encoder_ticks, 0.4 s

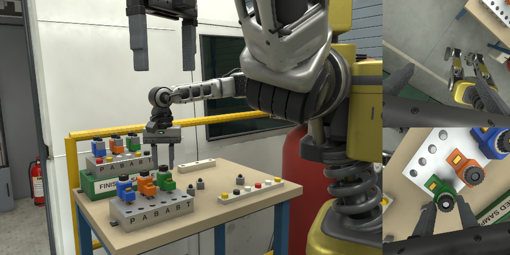R joints 86 18 -94 79 -92 85 -60, 493 -54 124, 0 0 -100, 85 53 0, 36. L joints 16 129 27 126 -33 97 -136, 225 257 412, 0 0 -100, 0 -100 0, 110. Torso joints 445. Base. Camera -66 637 391, 54 -82 -17, -84 -55 -2
3031,2256,984,2952,997,3011,1360,36,2228,3515,2361,3484,1675,3147,505,110,445,0,0,2048

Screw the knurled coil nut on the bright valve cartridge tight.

3033,2255,981,2950,1001,3010,758,36,2228,3515,2361,3484,1675,3147,505,110,445,0,0,2048
